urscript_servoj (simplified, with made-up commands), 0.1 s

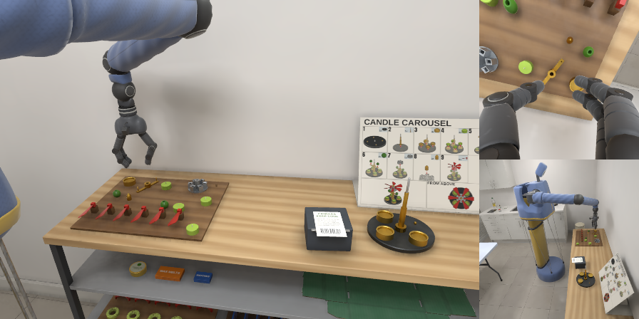R joints 89 -1 -111 77 -70 3 52, 765 186 122, 0 -1 -100, -44 90 -1, 54, tips 0 -39 176, 15 37 178, -15 37 178. Torso joints 901. Base. Camera -92 -703 638, 80 43 -41, 45 -89 -5
servoj([1.5468, -0.0135, -1.9302, 1.3462, -1.2206, 0.0472, 0.9129])
rq_move(165)
set_thumb([0.000, -0.039, 0.176])
set_index([0.015, 0.037, 0.178])
set_middle([-0.015, 0.037, 0.178])
set_torso([0.901])
set_base([0.000, 0.000, 0.0000])

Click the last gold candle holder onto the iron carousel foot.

servoj([1.5273, -0.1012, -1.9377, 1.2440, -1.2134, 0.0602, 0.8985])
rq_move(164)
set_index([0.015, 0.038, 0.177])
set_middle([-0.015, 0.037, 0.177])
